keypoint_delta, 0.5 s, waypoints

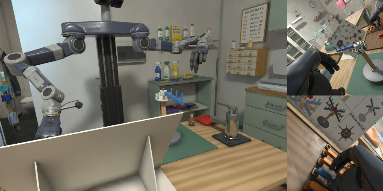R -354 340 556, -10 99 -9, 36 -5 -93, 16, tips 15 31 124, 23 62 126, 6 63 126, -10 40 66, -22 39 60. L 267 80 880, -18 94 -30, 47 35 81, 40, tips 15 -19 125, 24 -74 125, 6 -74 125, -10 -40 66, -21 -39 59. Base. Camera 402, -1 23 97, 100 5 0

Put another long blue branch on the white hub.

R503500500498499504501499495t500500500i500500500m500500500l500500500 L500500500498499496502502504t500500500i500500500m499500501r500500499l500500500 B500500500
